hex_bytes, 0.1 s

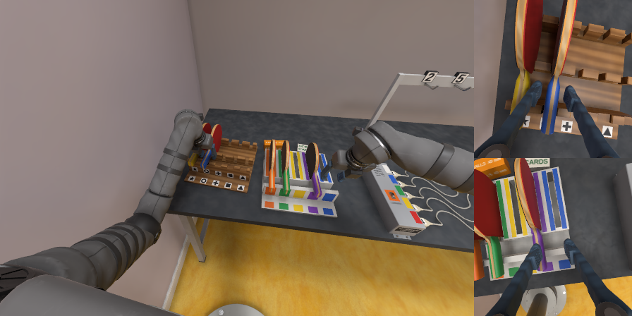R 340 500 418, 6 92 38, 99 0 -15, 42. L -129 553 587, 10 90 42, 97 0 -22, 42. Camera 1430, 0 70 71, 100 0 0

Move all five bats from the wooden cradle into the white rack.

800800800800800800A97800800800800800800A97
